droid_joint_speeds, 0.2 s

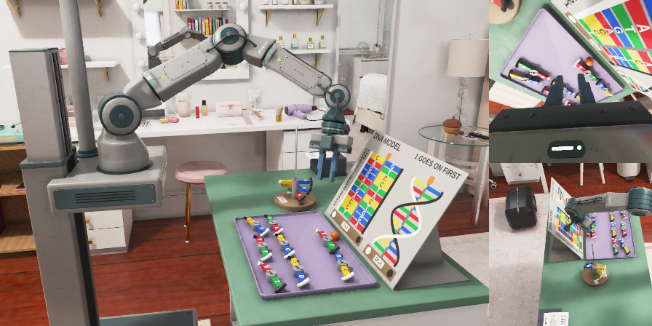R joints -13 57 -40 75 19 64 105, 633 -150 909, -19 -24 -95, 79 -62 0, 23. Torso joints 533. Base. Camera 259 -1268 1319, 12 95 -30, 99 -13 -2

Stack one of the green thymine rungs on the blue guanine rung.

[0.20, -0.08, 0.13, 0.53, -0.09, -0.90, -1.21, 0.79, -0.001, 0.000, 0.000, 0.00]
